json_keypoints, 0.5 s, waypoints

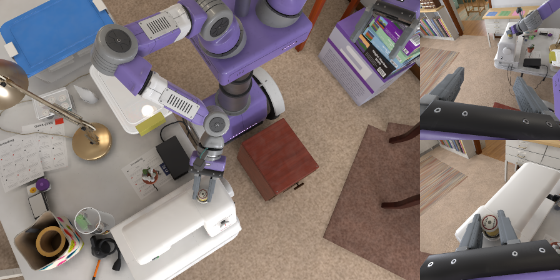R 452 -450 336, 59 -54 -60, -67 -74 0, 31. L 385 94 566, 36 -79 -49, -92 -23 -31, 94. Camera 573 -502 1272, -25 16 -95, 52 85 0
{"right": {"points": [380.8, -385.9, 408.3, 469.0, -431.7, 336.3, 435.0, -469.2, 336.3]}, "left": {"points": [341.8, 188.9, 625.3, 332.8, 80.7, 548.6, 437.9, 106.8, 584.3]}}

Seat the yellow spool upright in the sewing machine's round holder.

{"right": {"points": [381.0, -385.3, 401.4, 459.1, -442.2, 329.4, 445.4, -457.3, 329.4]}, "left": {"points": [341.6, 189.0, 625.3, 332.7, 80.8, 548.7, 437.7, 106.9, 584.5]}}
